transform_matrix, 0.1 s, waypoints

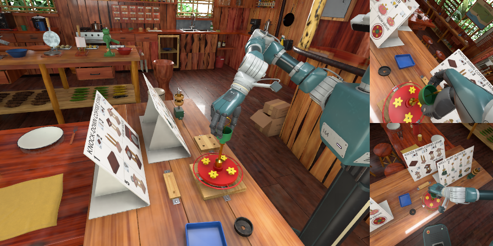R 472 25 233, 1 1 -100, 75 66 1, 49, tips 15 12 124, 24 75 126, 6 77 126, -10 40 66, -21 39 60. Base. Camera 587 576 593, 3 -85 -52, -100 -6 4
matrix: -0.661 0.750 0.006 0.472 0.750 0.661 0.009 0.025 0.003 0.011 -1.000 0.233; gripper: 0.049; thumb: 0.015 0.012 0.124; index: 0.024 0.075 0.126; middle: 0.006 0.077 0.126; ring: -0.010 0.040 0.066; little: -0.021 0.039 0.060
base: 0.000 0.000 0.000

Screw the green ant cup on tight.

matrix: -0.639 0.770 0.000 0.472 0.769 0.639 0.012 0.024 0.010 0.008 -1.000 0.232; gripper: 0.032; thumb: 0.016 0.029 0.122; index: 0.023 0.071 0.124; middle: 0.006 0.070 0.124; ring: -0.010 0.040 0.063; little: -0.021 0.039 0.057
base: 0.000 0.000 0.001
